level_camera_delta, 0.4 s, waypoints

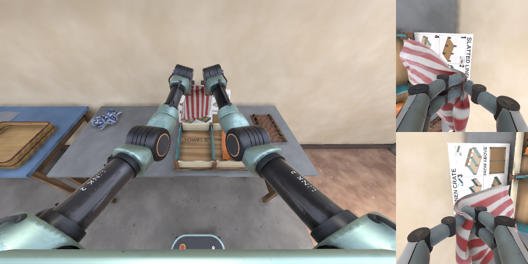R 61 404 707, 1 67 74, -1 74 -67, 0, tips 0 -4 142, 12 7 145, -12 8 144. L -59 404 708, 0 67 75, -1 -75 67, 1, tips 0 10 144, 12 -8 144, -12 -9 144. Base. Head 0 48. Camera 818, 0 74 67, 100 0 0

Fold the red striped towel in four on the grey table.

R500473500t500520487i500482491m500482491 L500472499500500500499t500475485i500518491m500518492
